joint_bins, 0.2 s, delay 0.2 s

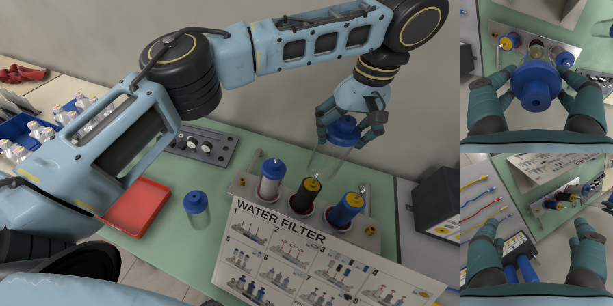R joints 36 106 -22 95 -47 96 115, 375 -436 1254, 12 47 -88, 34 81 48, 112, tips 19 -66 131, 19 66 131, -19 66 131, -19 -66 131. L joints 100 -1 -84 59 96 -100 -14, 514 -45 1185, 0 0 -100, -26 96 0, 56, tips 19 36 131, 19 -36 131, -19 -36 131, -19 35 131. Torso joints 812. Base. Head 25 50. Camera 124 30 1508, 58 27 -76, 42 -91 0

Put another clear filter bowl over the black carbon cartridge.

128 128 128 128 128 128 128 255 128 128 128 128 128 128 128 128 128 128 128 128 116 130 123 134 120 139 130 94 128 128 128 128 128 128 128 128 128 128 128 128 128 128 128 128 128 128
